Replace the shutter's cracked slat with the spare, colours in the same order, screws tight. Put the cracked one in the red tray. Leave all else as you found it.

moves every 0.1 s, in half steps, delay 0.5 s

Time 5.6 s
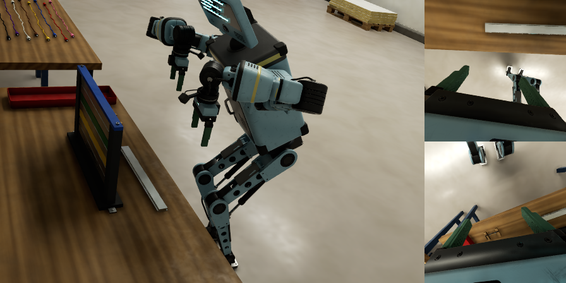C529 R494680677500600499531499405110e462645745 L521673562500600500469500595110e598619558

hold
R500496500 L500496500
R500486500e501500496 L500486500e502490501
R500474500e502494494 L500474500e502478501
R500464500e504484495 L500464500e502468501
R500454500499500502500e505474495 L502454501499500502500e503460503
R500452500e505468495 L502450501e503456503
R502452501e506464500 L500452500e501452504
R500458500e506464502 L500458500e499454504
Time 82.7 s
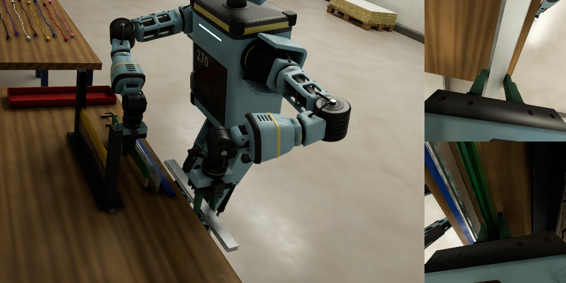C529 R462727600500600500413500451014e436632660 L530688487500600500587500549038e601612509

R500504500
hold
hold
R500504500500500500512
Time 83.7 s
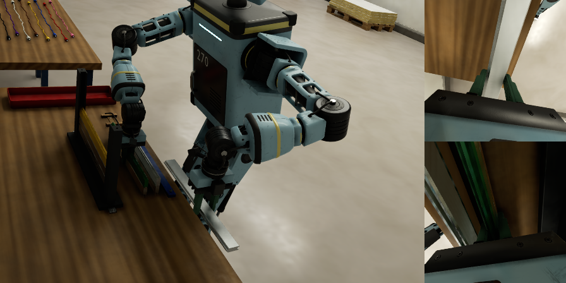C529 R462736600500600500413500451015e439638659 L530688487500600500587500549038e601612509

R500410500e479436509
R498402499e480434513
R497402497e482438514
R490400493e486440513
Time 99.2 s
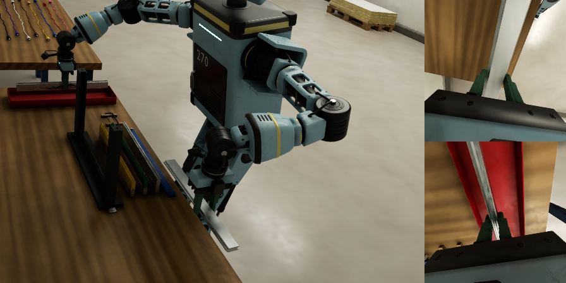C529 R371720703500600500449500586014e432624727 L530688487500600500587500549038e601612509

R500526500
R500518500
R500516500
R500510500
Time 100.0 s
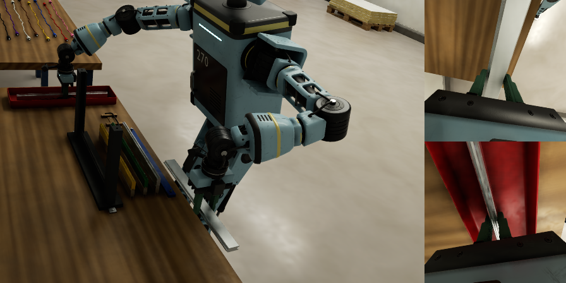C529 R371734702500600500449500586014e432634721 L530688487500600500587500549038e601612509

R500500500 L478456519496504507500
L467432530495504511500
R499494502 L459416536494504515500
R502478501 L453410541493506517500
R500454500500498500508 L450412544493508517500
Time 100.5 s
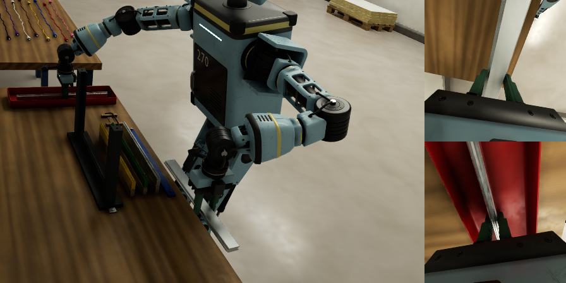C529 R371734702500600500449499586014e432635720 L530689487500600500587500549038e601612509

R500426500501496498500 L445416547493508519500
R499406502501494496500 L440422552490508520500
R502396501500488494500 L436434559490508520500
R504396499500484492500 L430450564492508521500
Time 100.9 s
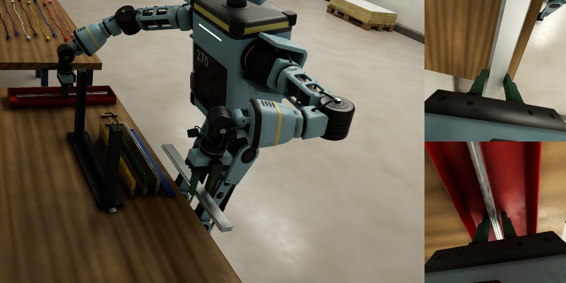C529 R371734702500600500449500586026e432634720 L523675493492600495588509546038e603611510

R502396501500482492500e505448520 L423472568494508521500e452478485
R502396501500482492500e504450516 L418492571494508523500e442476484
R502396499500484492500e505456512 L417498573492508523500e436478484
R504396501498484491500 L416502576494508523500e425482485
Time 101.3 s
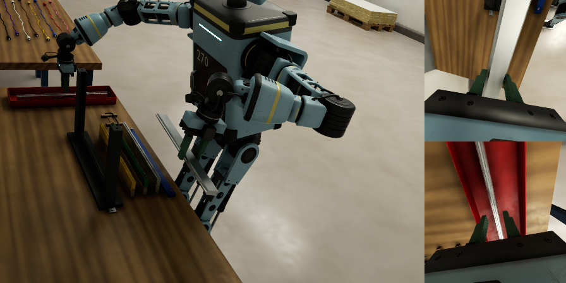C529 R371719703500600501447500585034e432624728 L511656503478597490588525540038e601609509

R502394501498482491500 L415500574493508525500
R504398501501482490500 L417502574494510523500
R504394495498482491500 L417500574493510525500
R508396488498482491500 L414502576493508525500
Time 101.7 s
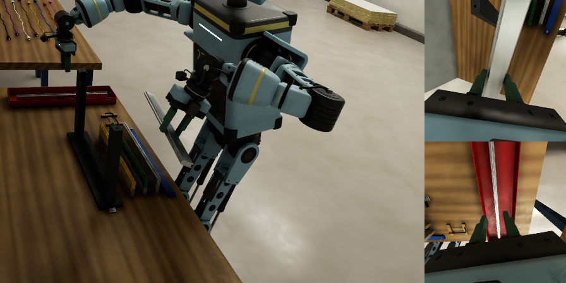C529 R372698703505600501438502578034e433612734 L497649516464592486586539534038e590604506

R513400475499480489500 L414502576494508523500e395498512
R520406460497478489500 L414500576495510524500e397502519
R529424442497476489500 L417500573495508526500e402512525
R535442427497476489500 L417504574495508526500e400522530
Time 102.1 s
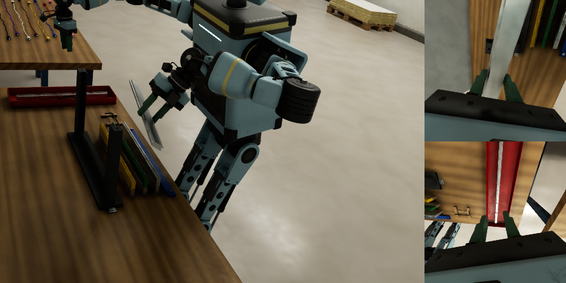C529 R372675703511599502428507569034e434604735 L478650533448583483579555526038e572601503

R539454413497478489500 L415498574495508526500e404522538
R542476410497480489500 L420502569496508522500
R543490404496482491500e487488457 L436500557497506518500
R543496404496484491500e488490453 L456500540498504514500
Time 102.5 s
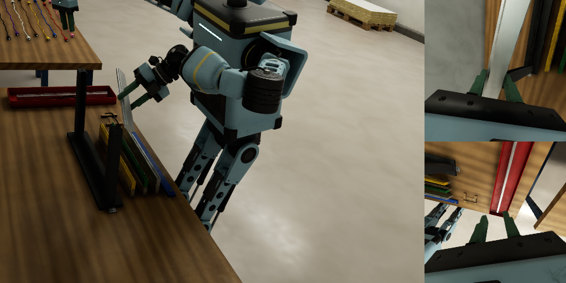C529 R374652699517598503420513558034e433596732 L460649549432572483569570518038e549600505

R546498403494484490500e487494449 L476500518498502508500
R545498405494484492500
R543500404494484492500
R544500402494484492500
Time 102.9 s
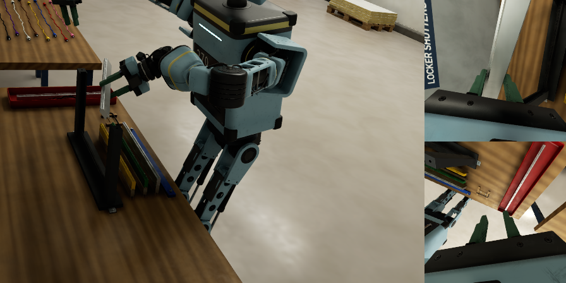C529 R384640679526597504411522541034e431592723 L439650568418556486555583510038e527605513

R543500404494484490500
R543500404494484490500
R544498402494484492500
R543500404494484492500
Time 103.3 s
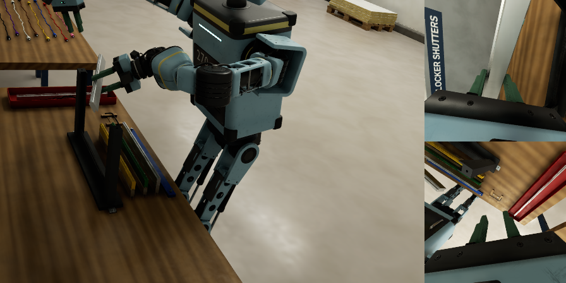C529 R394639658532595505409529529034e428591712 L433650574415550486549587508038e521608517

R543500404494484492500e509502417
R545500405494484492500e516502413
R545498405492484492500e521508410
R543498404492486492500e526512408
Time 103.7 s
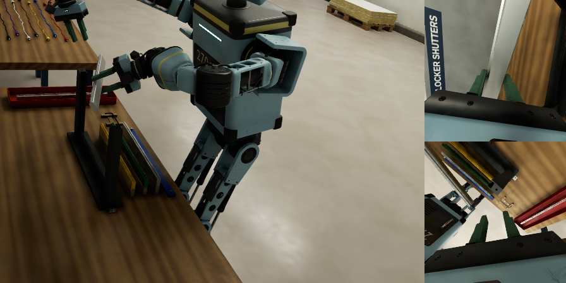C529 R403639636537593506408536516034e426592697 L433650573415550486550586508038e521608517

R543504406494486490500e534516401
R542502410494486492500e542516400
R535496427493488494500
R525498449495492495500
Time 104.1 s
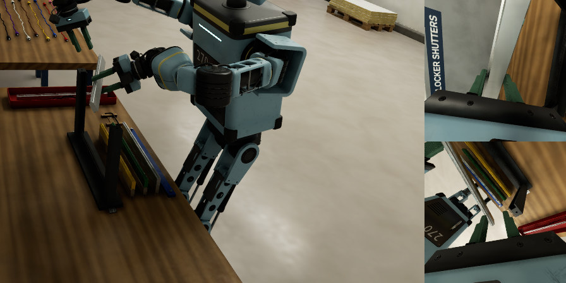C529 R413639615542590507409542503034e428593678 L433650573415550486550586508038e521608517

R513502475497496497500
hold
R498500501
hold
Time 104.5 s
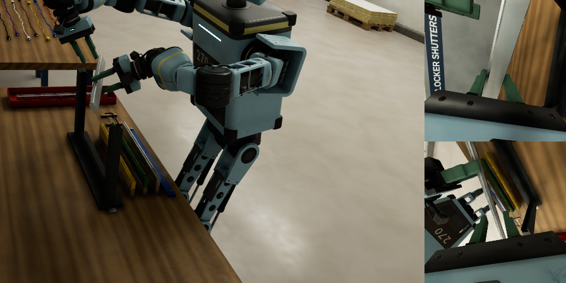C529 R423639594548588508413548491034e436596656 L433650573415550486550586508038e521608517

hold
hold
hold
hold
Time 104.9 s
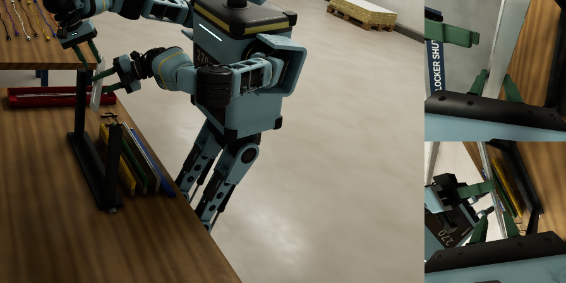C529 R426639587549587507414550486034e442597647 L433650573415550486550586508038e521608517

R506514502
R512530503500498500500
R518544503
R522548502
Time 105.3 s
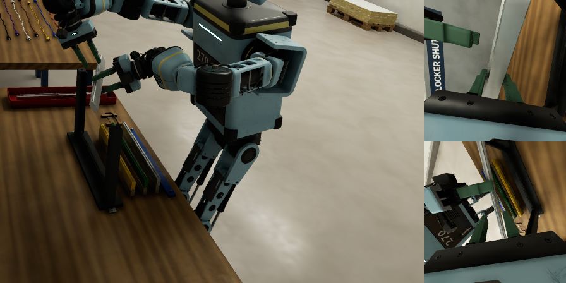C529 R426639587549587507414550486034e442597647 L433650573415550486550586508038e521608517

R520538503
R515526504
R508512502
R502504501
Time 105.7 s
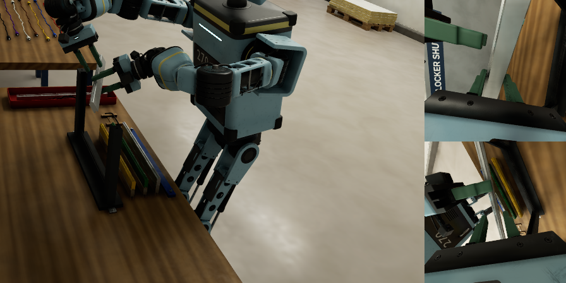C529 R428642588549587508414550485034e440599650 L433650573415550486550586508038e521608517

hold
R501500498501500498466
hold
R500500500
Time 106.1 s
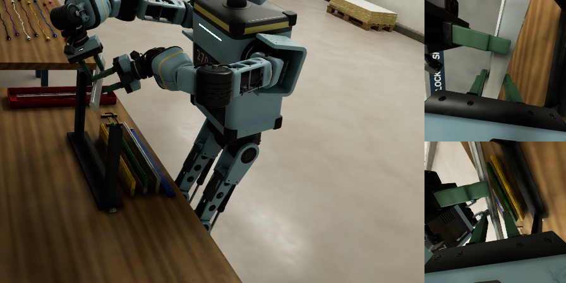C529 R432651588549587508415550485034e436602655 L433650573415550486550586508038e521608517

hold
hold
hold
hold
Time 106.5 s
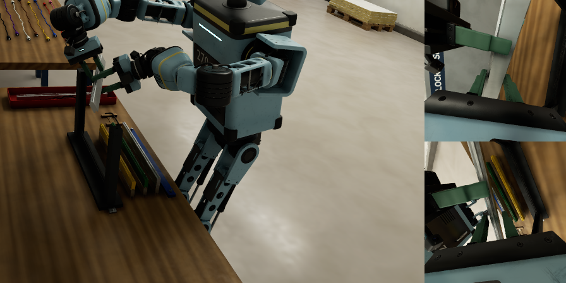C529 R432651588550586508415550485023e436602655 L433650573415550486550586508038e521608517

hold
L500500500499500502520
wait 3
L510494501
L524480503
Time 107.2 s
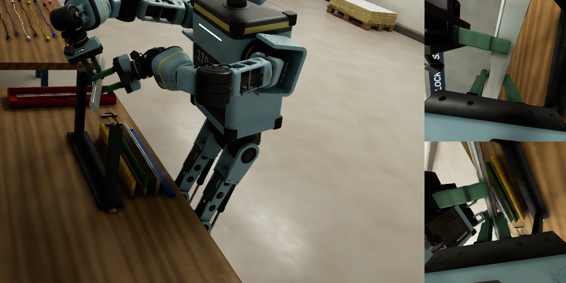C529 R432651588550586508415550485013e436602654 L433650573415550486550586508038e521608517

L538466504505498497500
L548460501512494495500
L546464490522488489500
L535472479535478485500
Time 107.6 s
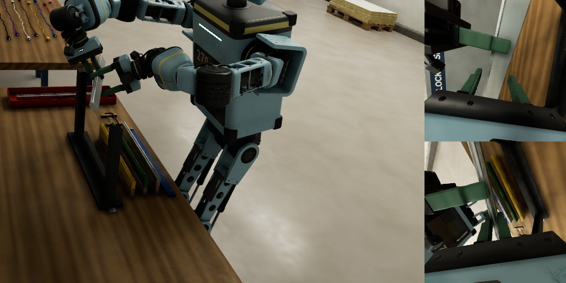C529 R432651588550586508415550485013e436602654 L433650573414550486549587508058e521608517

R500500500498496506500 L525480470545468479500e531482486
R498500499498488516500 L521484460551460473500e528482487
R496498501494482528500 L522482458554454471500e526484489
R496504499490478537500 L524484459552450471500
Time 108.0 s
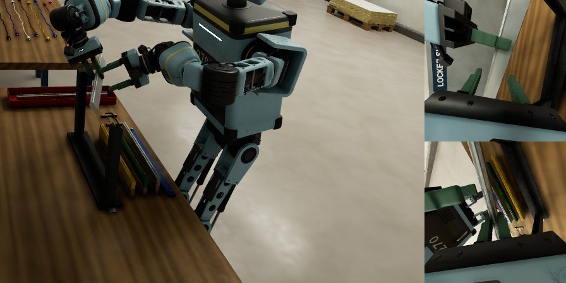C529 R432651588550586508415551485013e436602654 L440643574415552487550585512058e525605514

R494510498487474540500 L522480458548446470500
R494524500487474540500 L522482458544444469500
R494530498486476536500 L522484458540442468500
R497528497488480530500 L522480458536438468500
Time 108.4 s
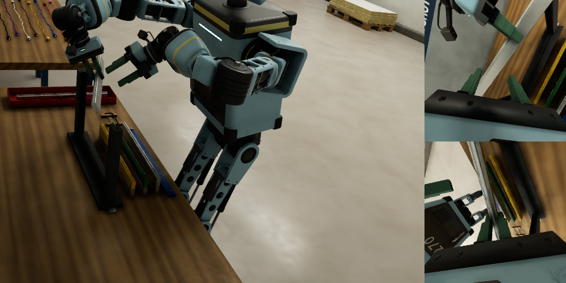C529 R432651589547588508414547483013e436601655 L446639568425565487555571544058e532600511

R496518499490488520500 L524480459530436467500e494478507
R500508500496494507500 L524480459524436465500e489476509
R500500500 L524480459520436466500e487480511
L521480462515440469500e487482511
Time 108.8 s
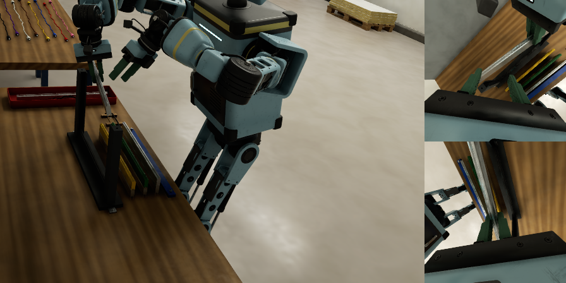C529 R431654588515599506409517461013e434595661 L452634558450586492536530588058e535598510

L517482467509450474500
L513488477505464481500
L508494488503478488500
hold
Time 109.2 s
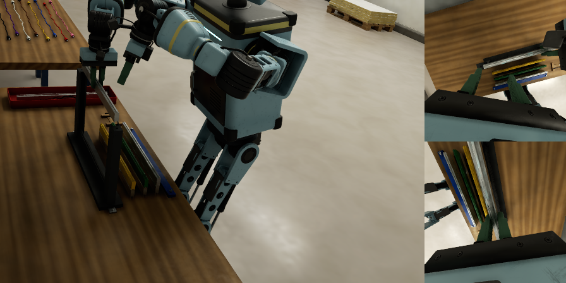C529 R430658588500600500413500451013e433593664 L457630548477597496493503600058e534594511

hold
hold
hold
hold
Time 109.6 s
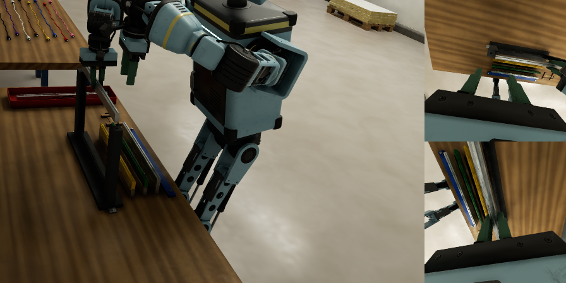C529 R430659588500600500413500451013e433593664 L461626542496600499458499591058e532591513

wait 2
R498512499500502500500
R498524499
R498530499 L500500500
R498526499
R500514500
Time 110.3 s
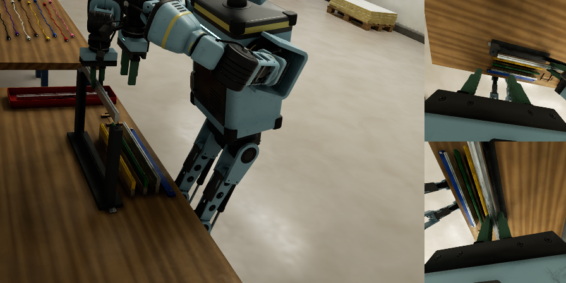C529 R430659588500600500413500451013e433593664 L461626541499600500452500588058e531591513

R500504500
hold
hold
hold
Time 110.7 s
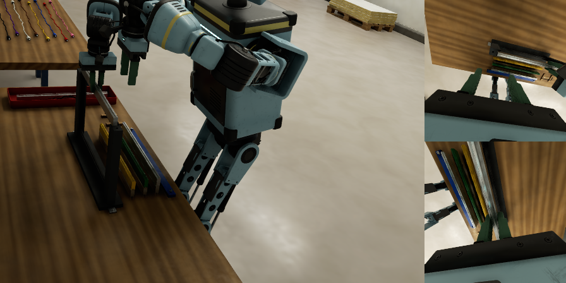C529 R430662588500600500412500452013e433596664 L461626541499600500452500588058e531591513

R500522500
R500548500e499518496
R500578500
R500598500
R500608500
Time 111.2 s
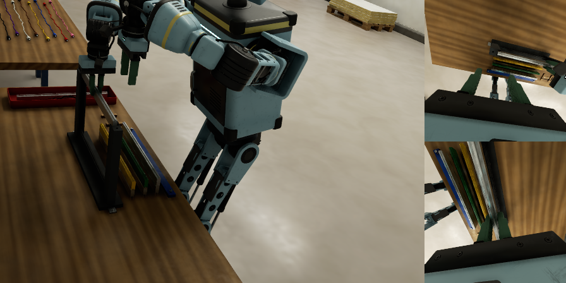C529 R430665588500600500413500452013e432597664 L462626541499600500452500588058e531591513

R500610500499500502500
R498608499
R500606500
R498602499
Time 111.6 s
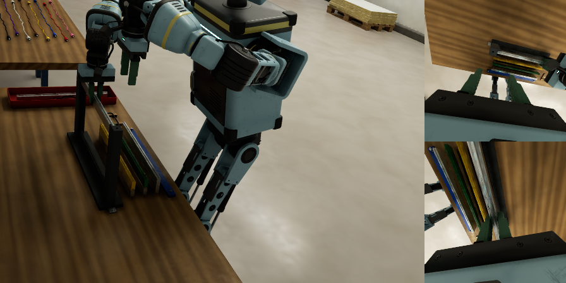C529 R430675588500600500413501452014e432601662 L462626541499600500452500588058e531591513

R500590500
R500562500
R500538500
R500524500
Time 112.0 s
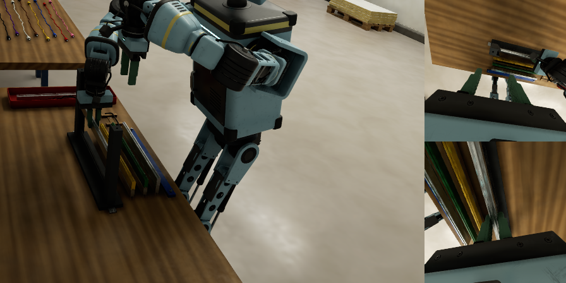C529 R430699588500600501413500451014e434616659 L462626541499600500452500588058e531591513

R500520500
R500510500
R500508500500502500500
hold
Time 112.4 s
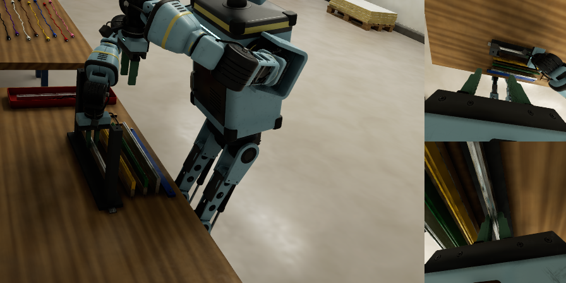C529 R430719588500600501413500451014e437628656 L461626541499600500452500588058e531591513

hold
hold
R500504500500500500513
R500500500
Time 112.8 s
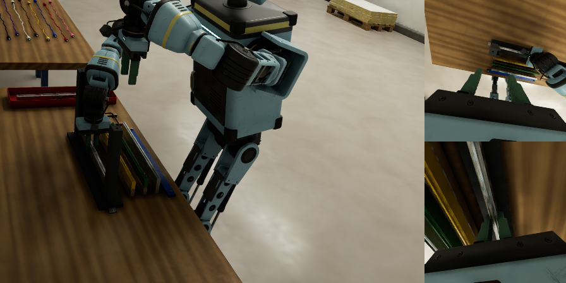C529 R430722588500600500413500451014e439631655 L462625541499600500452500588058e531591513

R500496500
R500492500
R500480500
R500464500
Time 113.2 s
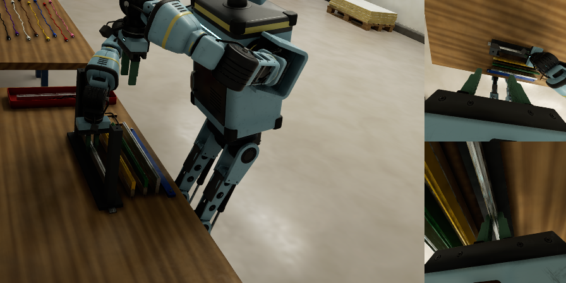C529 R430722588500600500413500451013e439631655 L462626541499600500452500588058e531591513

R502446501e485458508
R508438502
R523448506
R542468512
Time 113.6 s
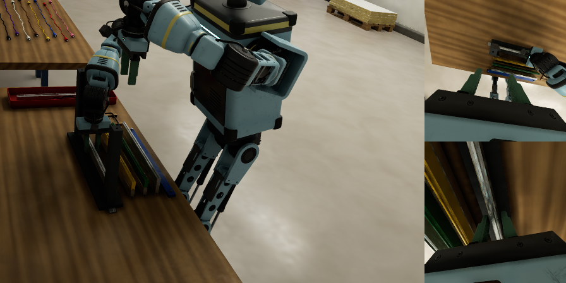C529 R430721588500600500413500451026e438630655 L462625541499600500452500588058e531591513

R562484515
R574496518
R569510519
R552518515
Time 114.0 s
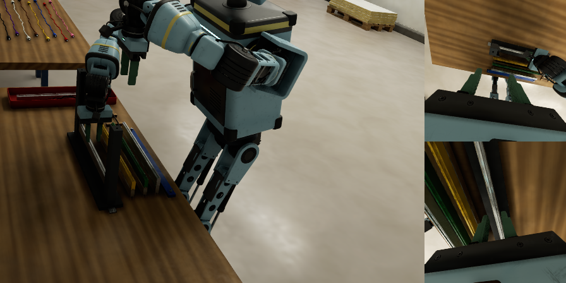C529 R431711588499600500413499451026e435622657 L461626541499600500452500588058e531591513

R531528509500502500500
R515532504
R506522502500500500500
hold
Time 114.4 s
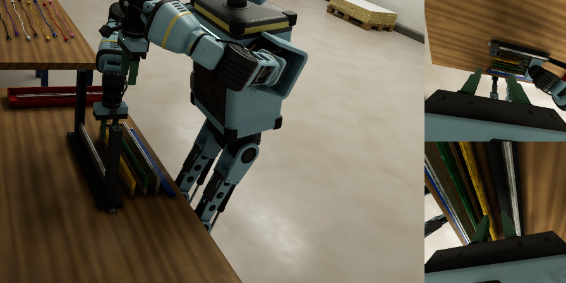C529 R446707592500600500413500451026e433617660 L462626541499600500452500588058e531591513

hold
hold
hold
R500516500
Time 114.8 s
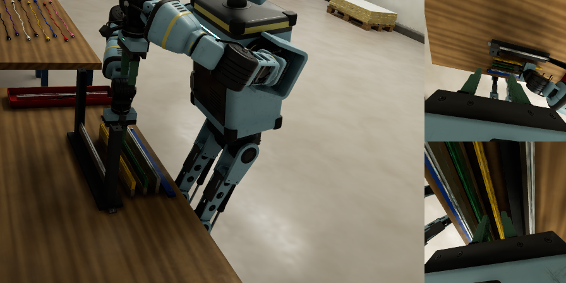C529 R452713594500600500412500452026e434620659 L461626541499600500452500588058e531591513

R500536500
R500558500
R500572500
R500572500
R500562500e518536486
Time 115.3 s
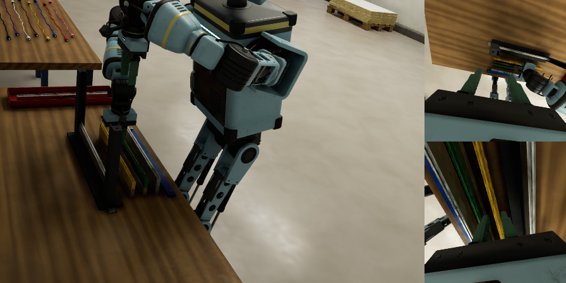C529 R452713594500600500412500452026e434620659 L462626541499600500452500588058e531591513

R500546500
R499530502
R500516500
hold
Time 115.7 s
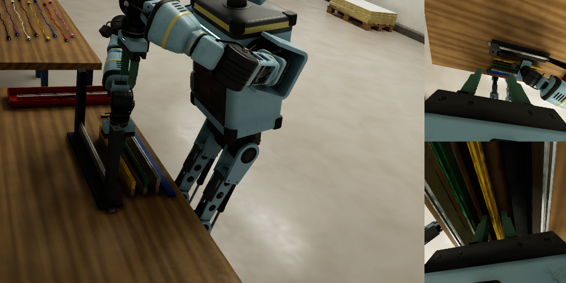C529 R452726594500600500412500452026e437628657 L461626541499600500452500588058e531591513

hold
R500498500500500500474
hold
hold
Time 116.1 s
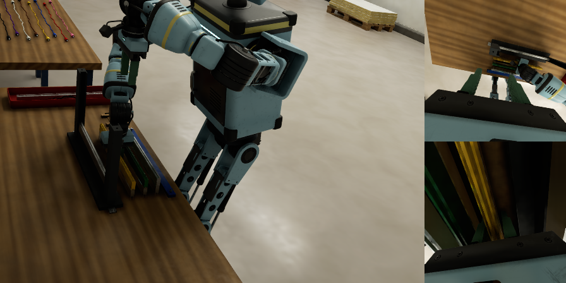C529 R452735594500600500412500452026e440635655 L462626541499600500452500588058e531591513

hold
hold
hold
R500482500
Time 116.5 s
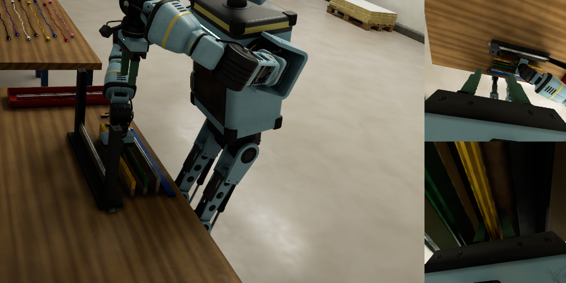C529 R452736594500600500412500452023e440635655 L462626541499600500452500588058e531591513

R498462499
R497438497
R495420496
R491406495
R491398493
R490394493
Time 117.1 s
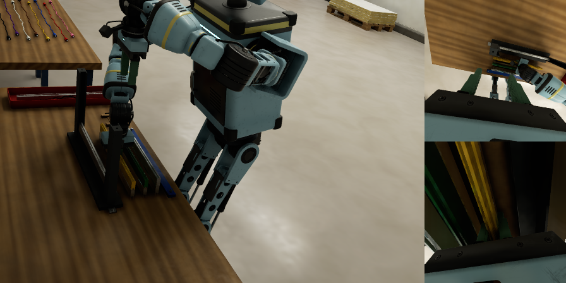C529 R452734594500600500412500452014e440634656 L461626541499600500452500588058e531591513

R491394493
R491394495e492434512
R491394495e495434511
R490394493e497440512
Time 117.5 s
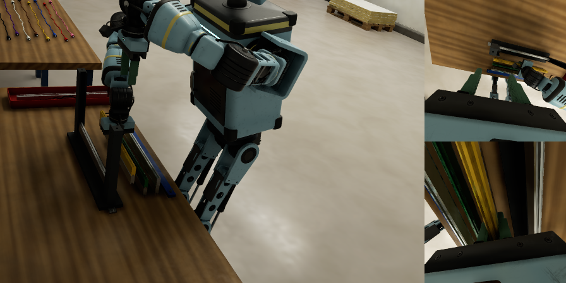C529 R451721594500600500412499452014e435624658 L461626541499600500452500588058e531591513

R488398492e499446512
R482396489e504448509
R475400487e507454506
R464418482501500498500e509468498
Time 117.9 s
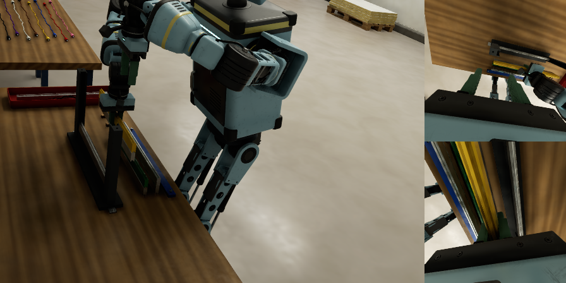C529 R448697592500600500412499452014e432609661 L461626541499600500452500588058e531591513

R455442475e510482488
R454472473e509498482
R460496479e507508483
R477502487
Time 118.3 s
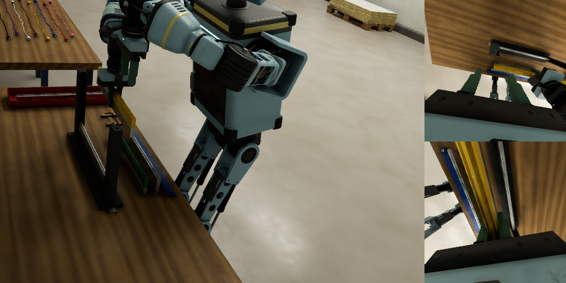C529 R446674591499600500412499452014e432597664 L461626541499600500452500588058e531591513

hold
hold
hold
R500498500498500499500
